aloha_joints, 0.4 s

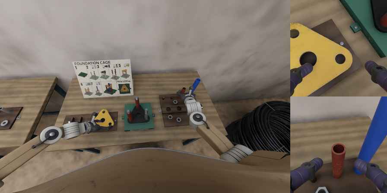R joints 3 12 -23 80 27 -29 109, 501 -328 142, 81 -22 -54, -26 -96 0, 47, tips 0 -32 146, 0 32 147. L joints 6 41 -43 91 -27 -27 141, 341 239 70, 39 -35 -85, -50 -86 12, 80, tips 0 49 146, 0 -48 146. Torso joints 730. Base. Head -5 57. Camera 83 -5 774, 54 -5 -84, -9 -100 0
[0.101, 0.723, -0.754, 1.595, -0.476, -0.469, 2.465, 0.63, 0.000, 0.049, 0.146, 0.000, -0.048, 0.146, 0.049, 0.205, -0.399, 1.389, 0.467, -0.501, 1.909, 0.38, 0.000, -0.032, 0.146, 0.000, 0.032, 0.147, 0.730, 0.000, 0.000, 0.000, -0.088, 0.996]

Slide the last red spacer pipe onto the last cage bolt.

[0.136, 0.638, -0.781, 1.419, -0.431, -0.400, 2.376, 0.64, 0.000, 0.049, 0.146, 0.000, -0.048, 0.146, 0.154, 0.175, -0.376, 1.186, 0.403, -0.413, 1.953, 0.19, 0.000, -0.024, 0.145, 0.000, 0.021, 0.145, 0.730, 0.000, 0.000, 0.000, -0.089, 0.994]
